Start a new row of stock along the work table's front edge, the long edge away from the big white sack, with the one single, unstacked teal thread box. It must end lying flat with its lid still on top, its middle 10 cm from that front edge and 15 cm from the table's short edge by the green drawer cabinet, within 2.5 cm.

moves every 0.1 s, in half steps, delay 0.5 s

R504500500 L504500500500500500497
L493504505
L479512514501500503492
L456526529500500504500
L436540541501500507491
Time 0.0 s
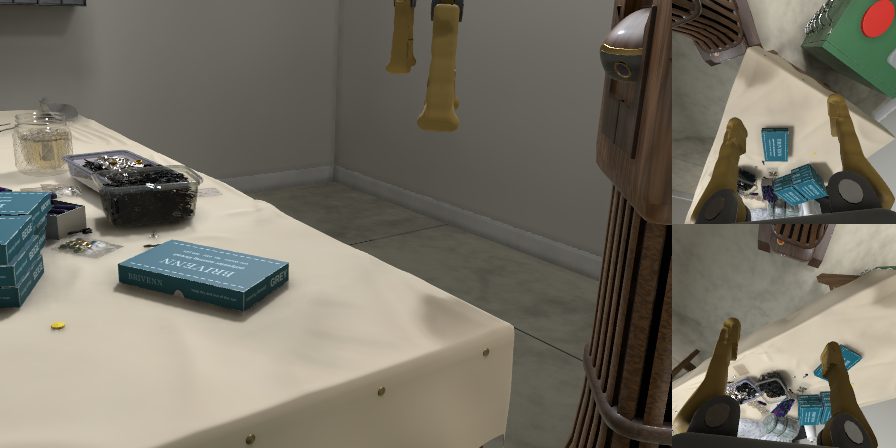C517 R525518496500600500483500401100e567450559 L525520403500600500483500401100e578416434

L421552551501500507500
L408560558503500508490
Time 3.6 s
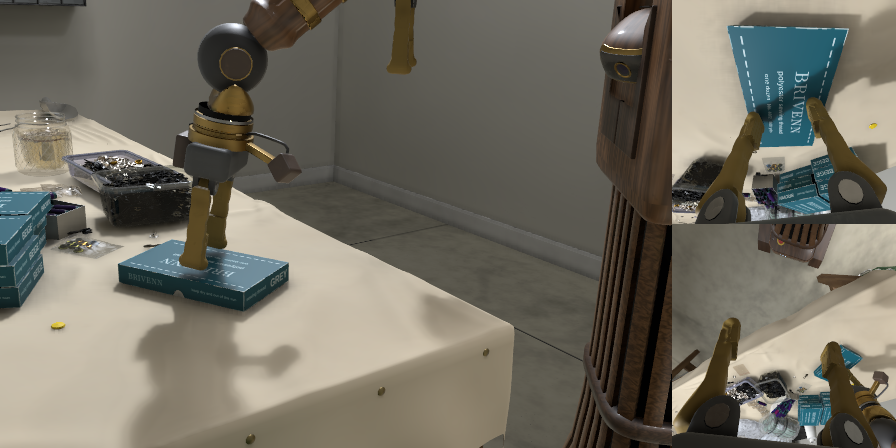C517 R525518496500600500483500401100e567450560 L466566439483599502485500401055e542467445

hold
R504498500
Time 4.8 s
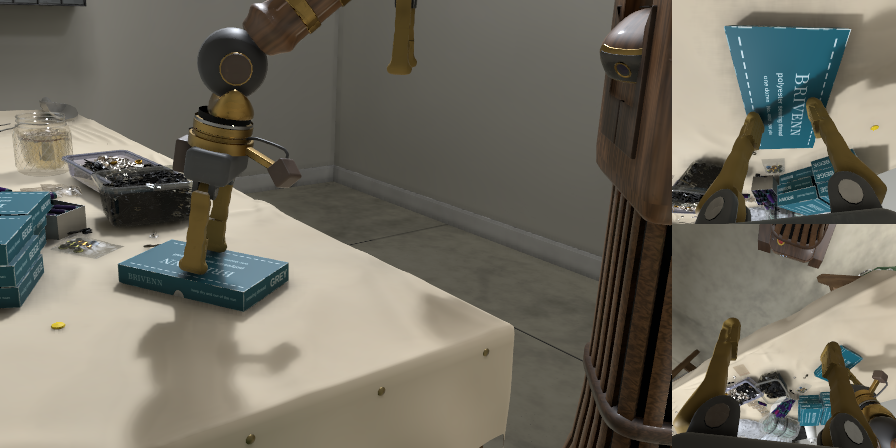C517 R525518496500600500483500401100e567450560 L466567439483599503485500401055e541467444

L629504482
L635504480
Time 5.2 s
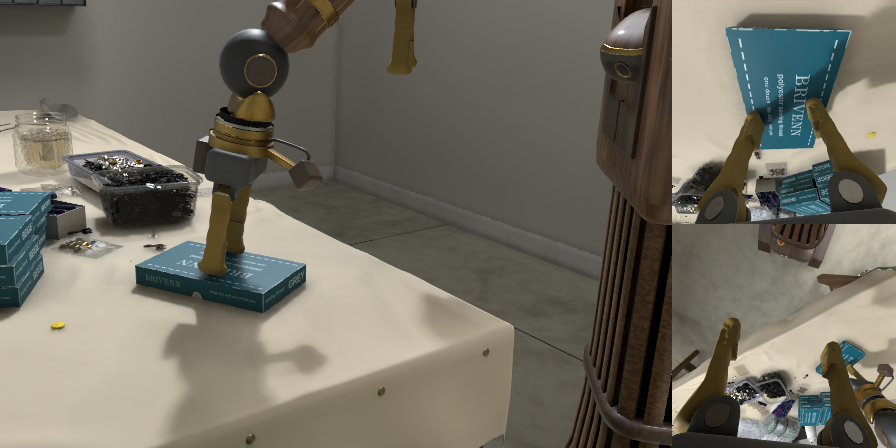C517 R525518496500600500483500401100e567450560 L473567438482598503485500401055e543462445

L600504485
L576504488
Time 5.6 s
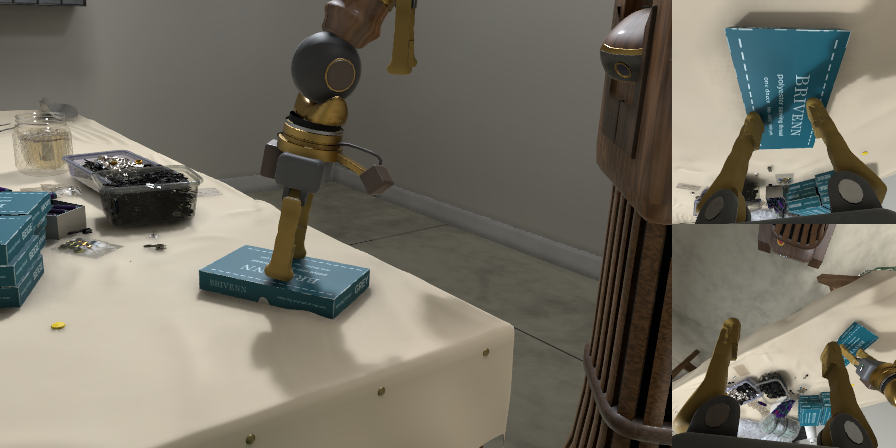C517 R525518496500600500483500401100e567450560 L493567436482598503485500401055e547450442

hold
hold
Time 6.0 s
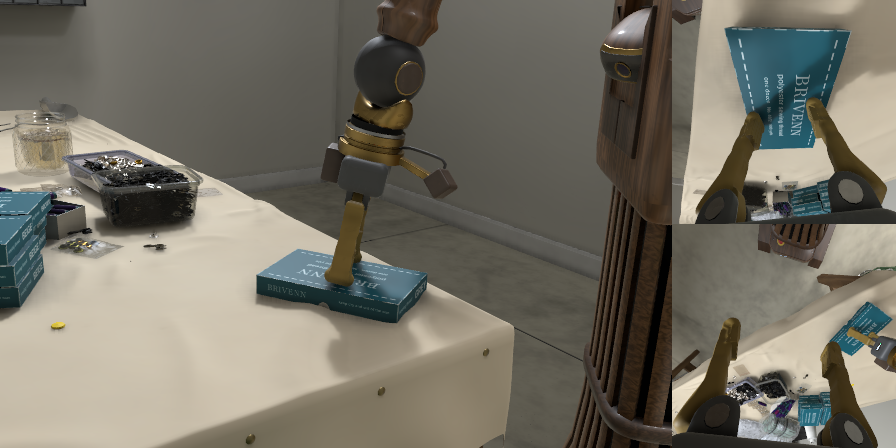C517 R525518496500600500483500401100e567450560 L507567434482598503485500401055e550442434

L511458497500500500526
L516420495e538462545
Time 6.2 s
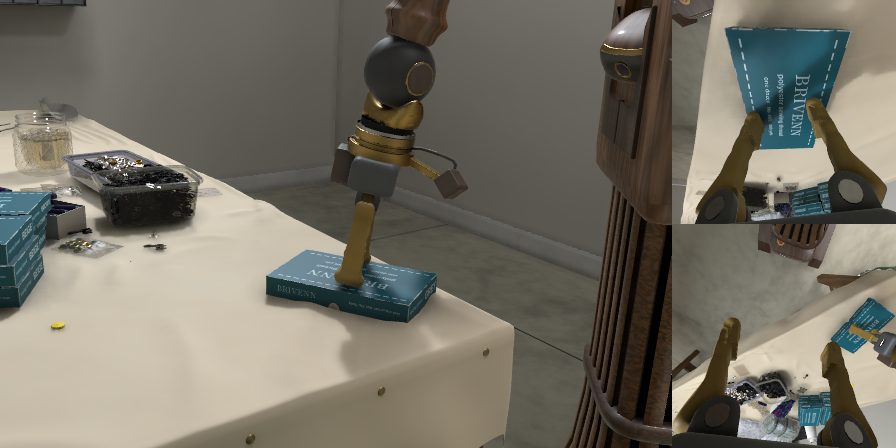C517 R525518496500600500483500401100e567450560 L509567434482598503485500401055e550441432

L527394496500500500540
L542380493500500500526
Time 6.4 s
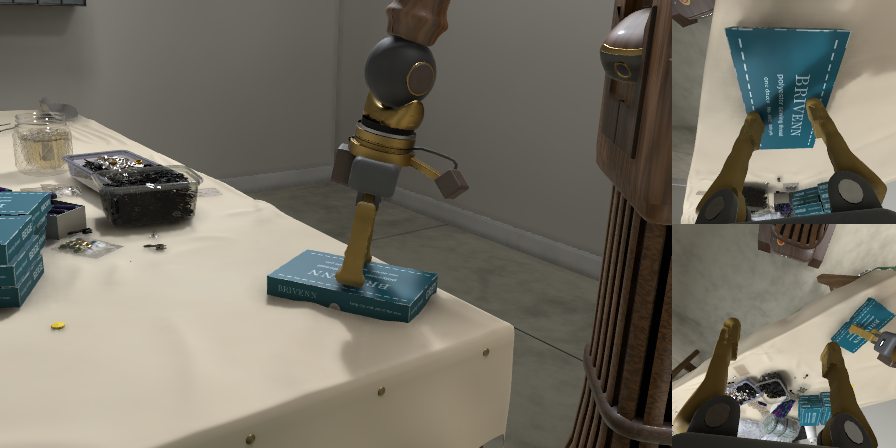C517 R525518496500600500483500401100e567450560 L509567434482598503485500401055e550441432

L555382490
L560402489
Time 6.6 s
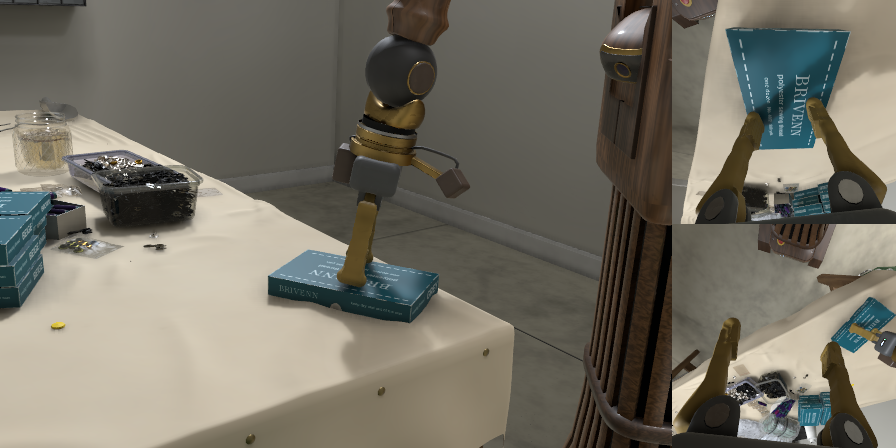C517 R525518496500600500483500401100e567450560 L510566433483599503485500401055e550441432

L556424489
L540454492
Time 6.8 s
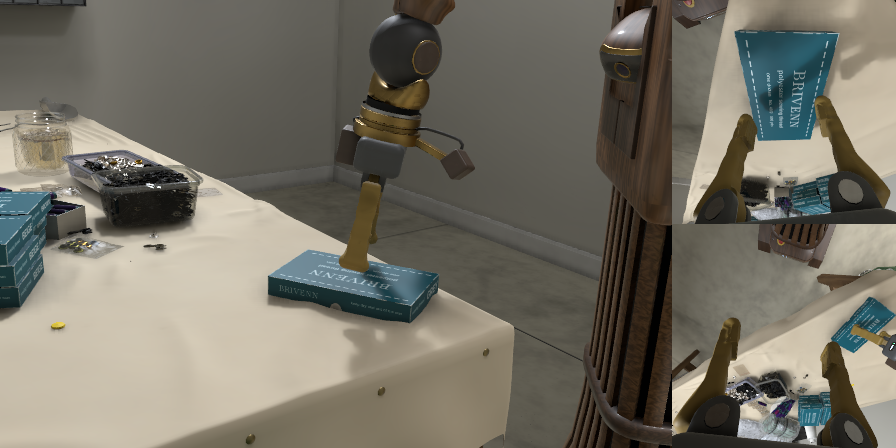C517 R525518496500600500483500401100e567450560 L511559433483598503484500401084e553436433

hold
hold
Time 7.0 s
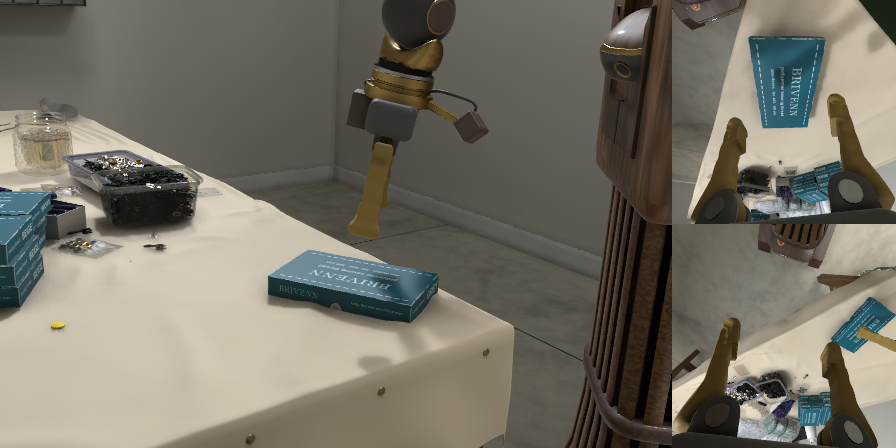C517 R525518496500600500483500401100e567450560 L514549433483598503484500401100e560429436

hold
hold
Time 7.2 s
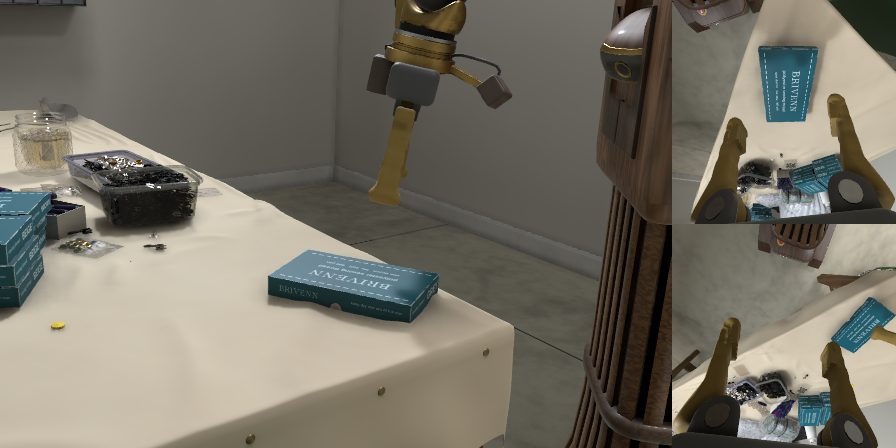C517 R525518496500600500483500401100e567450560 L518541432482598503484500401100e568422437

hold
hold
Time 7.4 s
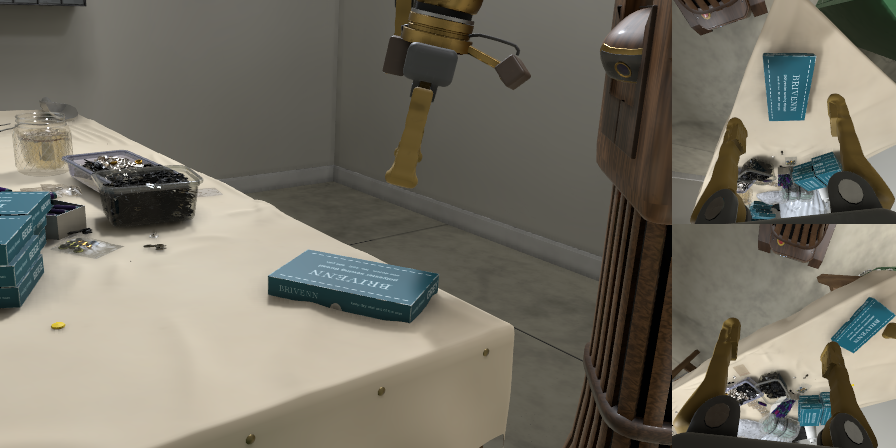C517 R525518496500600500483500401100e567450560 L521538431482598503484500401100e574419438

hold
hold
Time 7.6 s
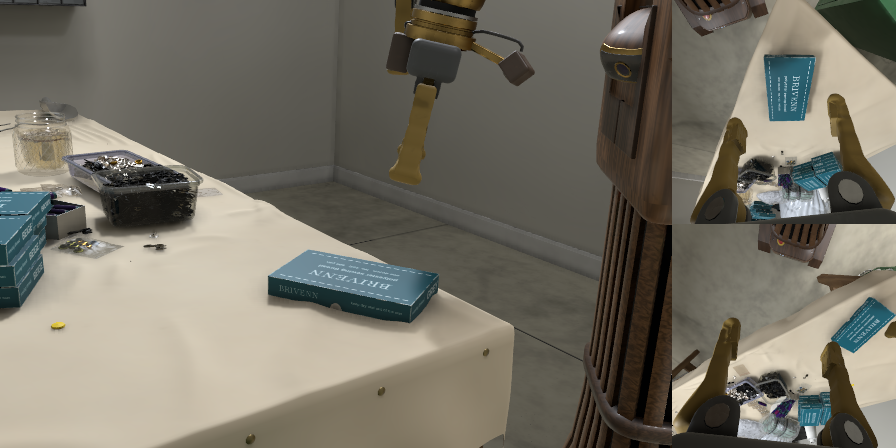C517 R525518496500600500483500401100e567450560 L522537431483598503484500401100e575418438

hold
hold
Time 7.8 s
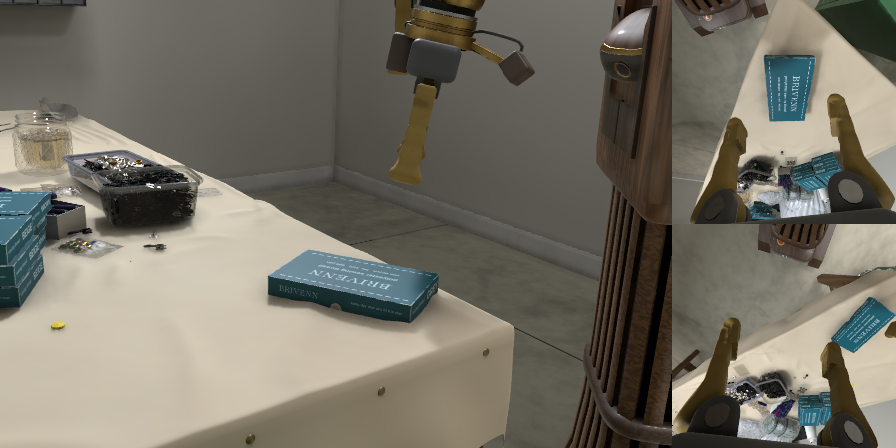C517 R525518496500600500483500401100e567450560 L522537431483598503484500401100e575418438

hold
hold
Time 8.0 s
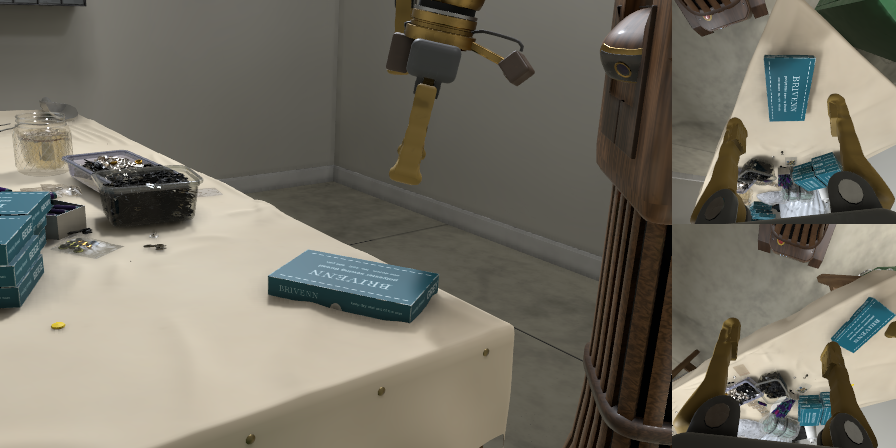C517 R525518496500600500483500401100e567450560 L522537431483598503484500401100e575418438

hold
hold
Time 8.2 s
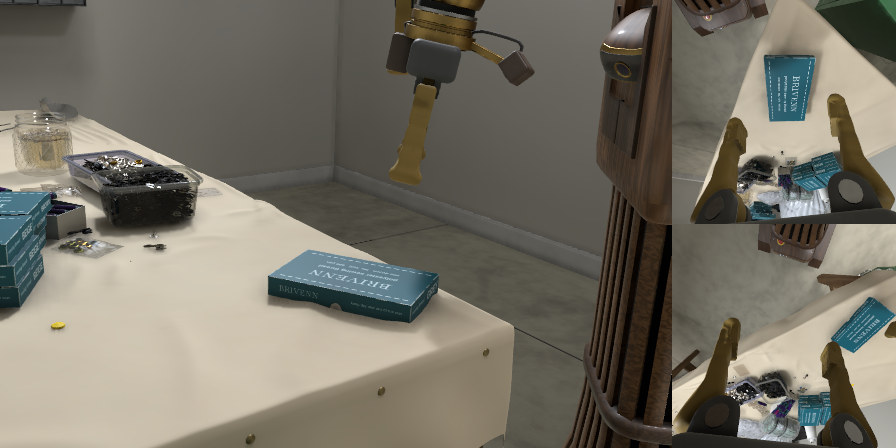C517 R525518496500600500483500401100e567450560 L522537431483598503484500401100e575418438

hold
hold
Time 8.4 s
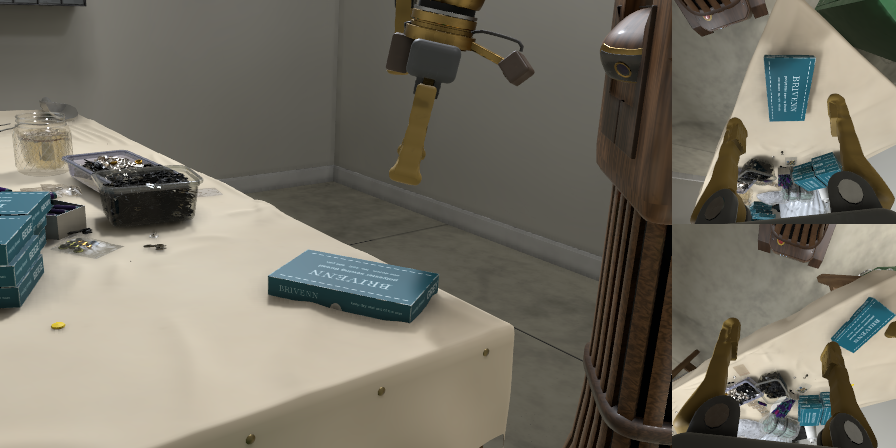C517 R525518496500600500483500401100e567450560 L522537431483598503484500401100e575418438

hold
hold
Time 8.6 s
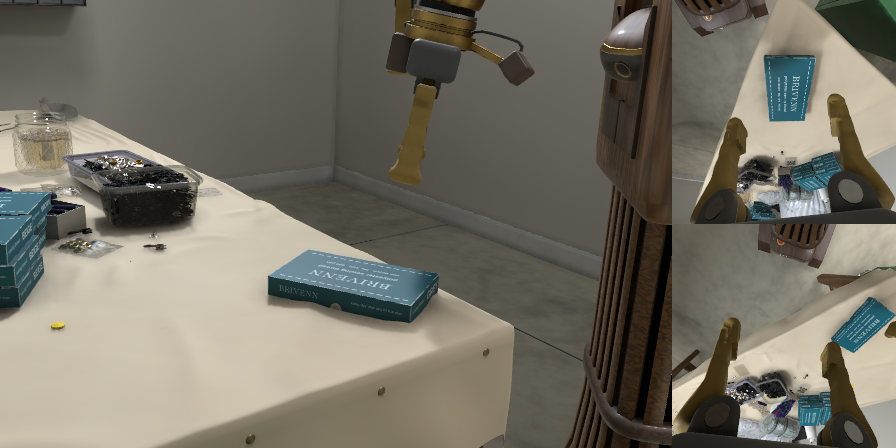C517 R525518496500600500483500401100e567450560 L522537431483598503484500401100e575418438

hold
hold
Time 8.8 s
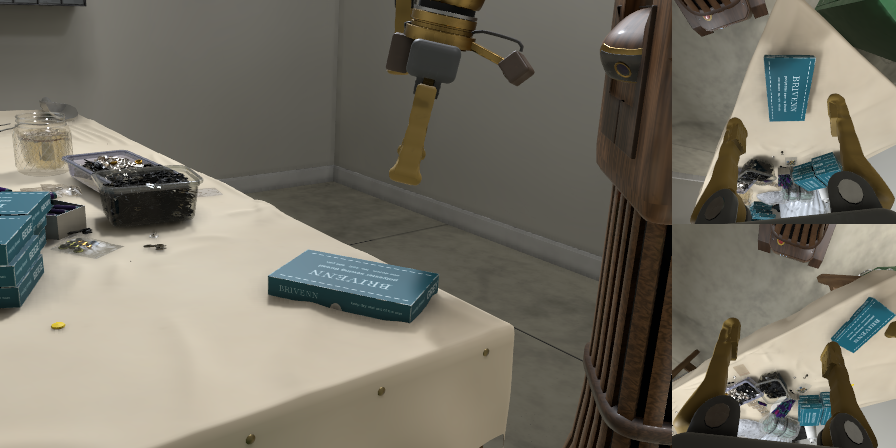C517 R525518496500600500483500401100e567450560 L522537431483598503484500401100e575418438

hold
hold
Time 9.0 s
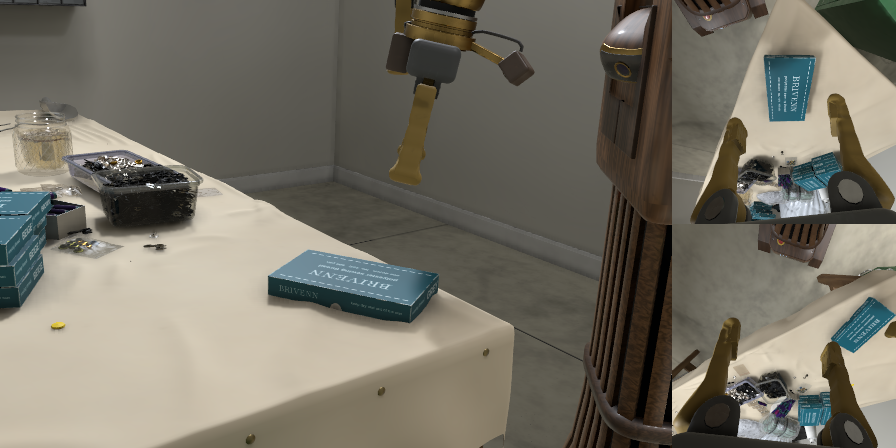C517 R525518496500600500483500401100e567450560 L522537431483598503484500401100e575418438

hold
hold
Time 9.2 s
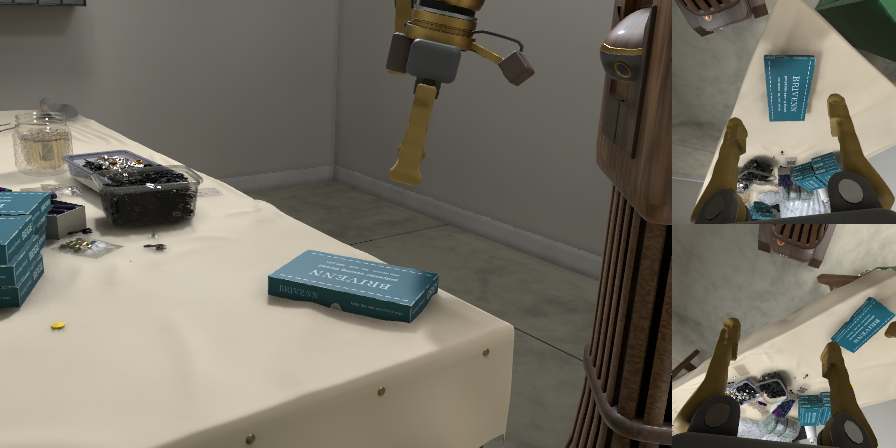C517 R525518496500600500483500401100e567450560 L522537431483598503484500401100e575418438

done
